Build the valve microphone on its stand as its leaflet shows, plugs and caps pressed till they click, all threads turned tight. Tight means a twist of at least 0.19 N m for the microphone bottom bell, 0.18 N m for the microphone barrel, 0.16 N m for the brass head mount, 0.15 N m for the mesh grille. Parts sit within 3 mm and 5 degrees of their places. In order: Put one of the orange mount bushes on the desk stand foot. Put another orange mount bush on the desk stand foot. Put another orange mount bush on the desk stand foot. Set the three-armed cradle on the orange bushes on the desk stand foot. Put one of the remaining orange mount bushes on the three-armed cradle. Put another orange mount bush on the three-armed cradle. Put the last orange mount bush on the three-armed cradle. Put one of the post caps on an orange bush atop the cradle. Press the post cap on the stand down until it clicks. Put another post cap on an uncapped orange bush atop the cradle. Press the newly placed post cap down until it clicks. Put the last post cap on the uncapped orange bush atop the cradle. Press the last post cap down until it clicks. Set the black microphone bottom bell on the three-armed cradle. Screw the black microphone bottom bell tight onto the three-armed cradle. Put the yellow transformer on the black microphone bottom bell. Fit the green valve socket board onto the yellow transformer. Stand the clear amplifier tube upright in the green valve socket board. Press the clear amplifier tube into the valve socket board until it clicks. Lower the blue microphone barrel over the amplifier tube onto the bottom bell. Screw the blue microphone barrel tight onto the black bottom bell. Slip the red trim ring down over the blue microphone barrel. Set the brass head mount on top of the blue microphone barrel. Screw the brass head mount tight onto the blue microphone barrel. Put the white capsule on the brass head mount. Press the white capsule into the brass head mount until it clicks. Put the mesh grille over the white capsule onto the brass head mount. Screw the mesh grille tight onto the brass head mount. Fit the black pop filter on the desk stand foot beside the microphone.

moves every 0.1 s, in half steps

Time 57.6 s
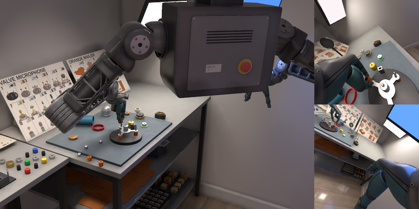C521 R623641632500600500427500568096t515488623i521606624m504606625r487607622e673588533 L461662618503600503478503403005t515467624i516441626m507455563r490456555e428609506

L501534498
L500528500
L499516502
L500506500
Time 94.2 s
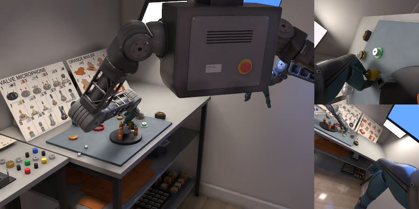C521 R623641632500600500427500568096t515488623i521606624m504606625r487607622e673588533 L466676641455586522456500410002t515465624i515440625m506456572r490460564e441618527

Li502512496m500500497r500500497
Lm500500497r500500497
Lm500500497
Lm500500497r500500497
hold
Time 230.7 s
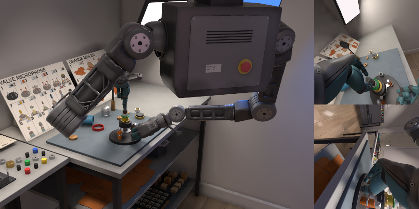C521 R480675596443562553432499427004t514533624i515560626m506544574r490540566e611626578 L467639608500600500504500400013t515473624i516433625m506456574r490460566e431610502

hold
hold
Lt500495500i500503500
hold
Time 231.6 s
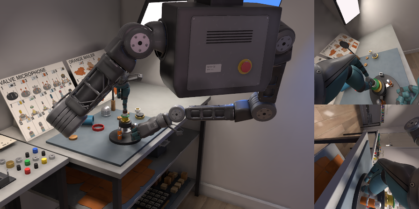C521 R481675596443562553431499427004t514533624i515561625m506544574r490540566e611626578 L467639608500600501504501400007t515469624i515437625m506456574r490460566e431610502

Lt502484495i502514495
L501500498m500500497r500500497
L501496498t501484495i502515495m500500497r500500497
L501494498m500500497
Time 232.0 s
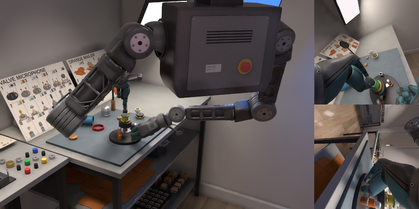C521 R481675596443562553431499427004t514533624i515561625m506544574r490540566e611626578 L467638608500600501504501400006t515467624i515438625m506456569r490459561e431610502

Lm500500497r500500497
L502498501m500500497r500499497
hold
Rt506498500 Lm500500497r500499498
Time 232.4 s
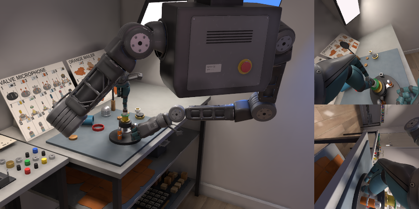C521 R481675596443562553431499427004t514533624i515561625m506544574r490540566e611626578 L467638608500600501504501400006t515467624i515438625m507456566r490459558e431610502

hold
L501502498m500500497r500499498
Ri501501501 L501506498
L501508498
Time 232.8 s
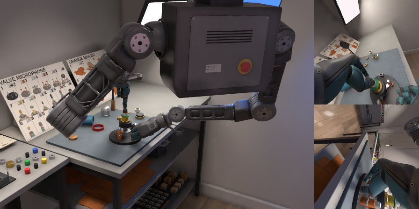C521 R480675596442562553432499427005t514532624i516560625m506544574r490540566e610626579 L467639608500600501504501400006t515467624i515438625m507456563r490458556e431610502

hold
Rt505500501
hold
Rt506500501 Lt501486496i502513496m500499500r500499500
Ri501502500 Lt501494498i501506498
Lt500501500i500499500m500501500r500501500
Lt500503500i500498500m500501500r500501500
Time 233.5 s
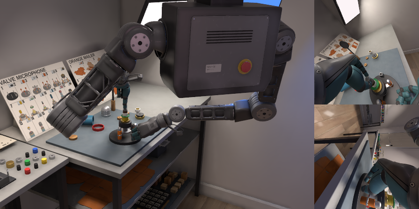C521 R481675596443562553431499427004t514533624i515561625m506544574r490540566e611626578 L467639608500600501504501400008t515469624i515436625m507456563r490457556e431610502

Lt500504500i500496500
Lt500507500i500494500m500500504r500501503
Li500496500m500501506r500501505
Lm500500506r500500507
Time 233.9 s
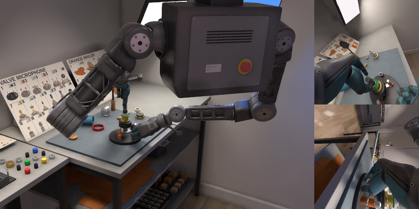C521 R481675596443562553431499427004t514534624i515562625m506544574r490540566e611626578 L467639608500600501504501400017t515475624i515431625m507457567r490459560e431610502

Lm499500506r500501506
Ri502500501 L501492498m500500502r500501505
Rt506498500 L501482498m500500502
L501474498m500500502
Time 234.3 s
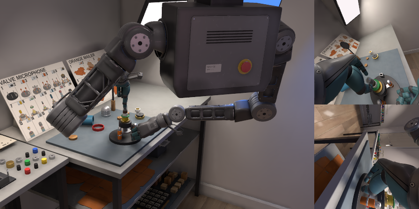C521 R480675596443562553432499427005t514533624i516560626m506544574r490540566e611626578 L467636608500600501504501400018t515476624i515431625m507457571r490460566e431610502

L501470498
L500478500m500500502
Lm500500502
hold
hold
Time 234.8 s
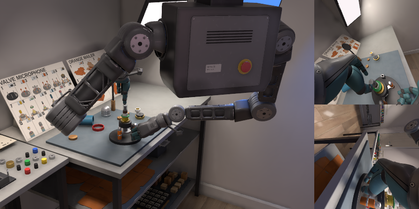C521 R480674596442562553432499427005t515532624i516560626m506544574r490540566e611625579 L467633608500600501504501400017t515476624i515431625m506457574r490460566e430610504

L501500498i500499500
Ri501502501 Lt500505502i500492502m499499507
Rt505500501 Lt500517502i502481502m498492527
Lt500528500i505472500m498467545
Ri501503500 Lt501529497i507474497m499445540
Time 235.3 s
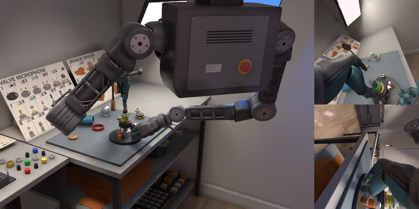C521 R481675596442562553432499427004t514533625i515560626m506544574r490540566e611625579 L467633608500600501504501400061t514498626i519406627m503438614r490460566e430610504

Lt501520497i506483497
Lm503471504
Lm502486500
hold
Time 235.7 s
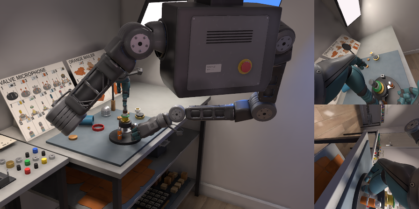C521 R481675596443562553431499427004t514534624i515562625m506544574r490540566e611626578 L467633608500600501504501400096t515512623i523394624m506396625r490460566e430610504

L494504501t500492501i500508501m500511500
Ri501500501 L477512511t500484501i500512501m500512500
L455524525t500485501i500513500m500512500
Rt506498500 L430536539t500493500i500510500
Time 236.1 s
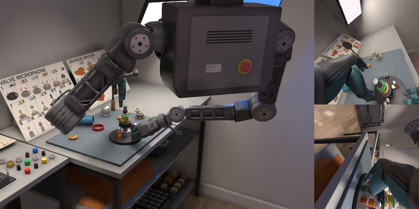C521 R481675596443562553431499427004t514533625i515561626m506544574r490540566e611626578 L461636611500600500504500400074t515497624i523408625m506408625r490460566e429609504

L417544547500502500500t500496500i500505500m500505500
L411546549t500495500i500501500m500502500
L411546549t500498500i500501500
L409546551500502500500t500495500i500503500m500502500
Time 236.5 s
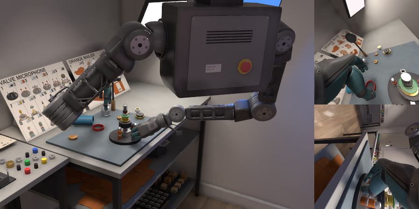C521 R480675596442562553432499427005t514532624i515560626m506544574r490540566e611625579 L443645622501600500502500400067t515493624i523412625m506411625r490460566e427607508

Ri501502500 L411546552t500501500i500501500
L412546550m500501500
L413546549
L413546549502502501500
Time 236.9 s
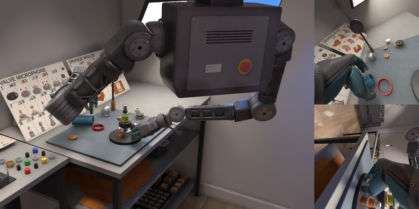C521 R480675596442562553432499427005t514533624i515561625m506544574r490540566e611625579 L425654632501600500501500400066t515494624i523413625m506413625r490460566e426607517

L419542545
Rt506499501 L437532533
Ri501501501 L460522521
L480512510
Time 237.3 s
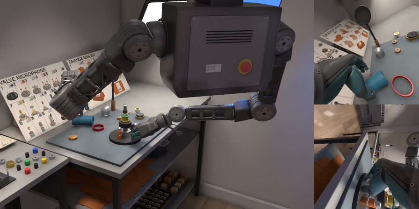C521 R481675596443562553432499427004t514533624i515561625m506544574r490540566e611626578 L413660639501600501500501400067t515494624i523412625m506413625r490460566e426606526

hold
hold
hold
hold
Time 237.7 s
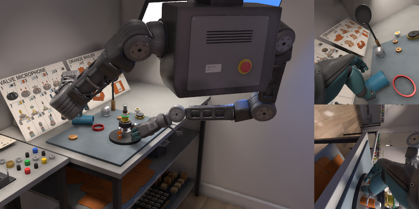C521 R481675596443562553432499427004t514533624i515561625m506544574r490540566e611626578 L412660639500600501500501400067t515494624i523412625m506413625r490460566e427606526

L500528500498500499500
L498552503
L500562503498502499500
L500552500
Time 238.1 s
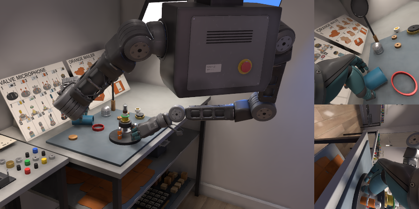C521 R481675596443562553432499427004t514533624i515561625m506544574r490540566e611626578 L412670640501600500500500400067t515494624i523412625m506413625r490460566e429608529

L500532497
hold
L501502498
hold
Lt500495500i500505500m500505500
hold
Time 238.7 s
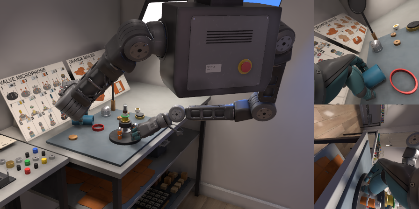C521 R481675596443562553432499427004t514533624i515561625m506544574r490540566e611626579 L412672640501600500500500400065t515493624i523414625m506414625r490460566e430609530

Lt500495500i500505500m500505500
Lt500496500i500505500m500505500
Lt500496500i500505500m500505500
Lt499496500i501505500m500505500
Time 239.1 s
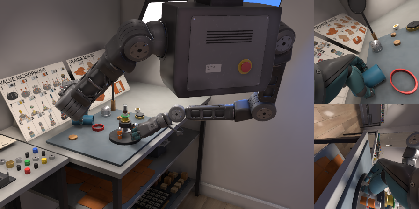C521 R481675596443562553432499427004t514533624i515561625m506544574r490540566e611626579 L412672640501600500500500400052t516487624i523421625m506421626r490460566e430609530

Lt499496500i501505500m500505500
Lt500496500i500505500m500505500
Lt500499500i500501500m500501500
Lt501488498i499504499m500505498r500500499
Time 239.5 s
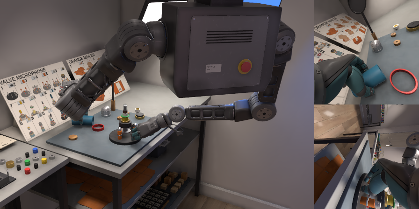C521 R481675596443562553432499427004t514533624i515561625m506544574r490540566e611626579 L412672640501600500500500400047t515486625i524424626m506424626r490460566e430609530

Lt502477496i499509499m500509497r500500497
Lt502470493i499513497m500513496
L501496498t502472493i499514497r500500497
L501478498500498497500t502471493i498516497m499516496r500500497
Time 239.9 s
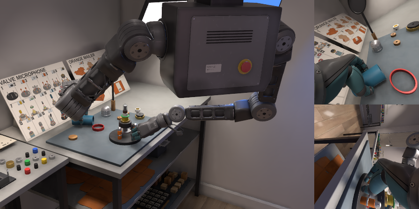C521 R481675596442562553432499427004t514533624i515561626m506544574r490540566e611626579 L412672640501600500500500400044t515483624i524425625m507424625r490460562e430609530

L498454499500498493500
L497430500501496481500r500500497
L496418499501494468500
L493412500500494463500i499515497r500499497
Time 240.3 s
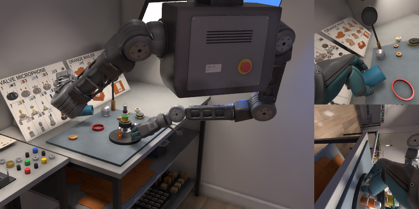C521 R481675596442562553432499427004t514533624i515561625m506544574r490540566e611626579 L412658640517599500503500400044t515483624i523425625m506425626r490460559e427606529

L493414500501494461500
L496414499502492462500
L497416498502492462500t502470492r500499499
L498416496502494462500
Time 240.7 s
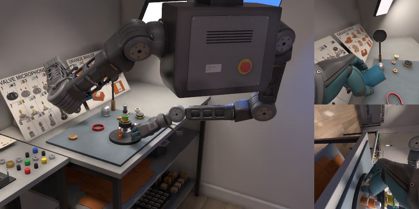C521 R481675596442562553432499427004t514533624i515561626m506544574r490540566e611626579 L412640640542591503508500400044t515483624i523425625m506425626r490458557e424602530

L502418494502494462500
L515424486502492462500
L530432479504492461500
L546450467505492462500
